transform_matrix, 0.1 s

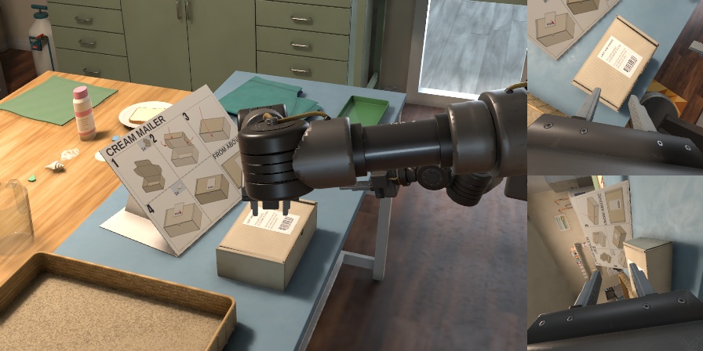R 491 -135 170, 96 8 -26, -26 -2 -97, 50. L 573 83 190, 19 -40 -90, -91 -42 0, 50. Base. Camera 101 1126 982, 36 -77 -53, -91 -41 -1
right matrix: 0.083 -0.260 0.962 0.491 -0.997 -0.021 0.080 -0.135 0.000 -0.965 -0.261 0.170; gripper: 0.050
left matrix: 0.374 -0.908 0.188 0.573 -0.815 -0.419 -0.401 0.083 0.443 -0.004 -0.896 0.190; gripper: 0.050
base: 0.000 0.000 0.000

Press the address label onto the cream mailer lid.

right matrix: 0.080 -0.260 0.962 0.491 -0.997 -0.022 0.077 -0.135 0.001 -0.965 -0.260 0.170
left matrix: 0.374 -0.909 0.184 0.572 -0.816 -0.417 -0.401 0.095 0.441 0.000 -0.897 0.196
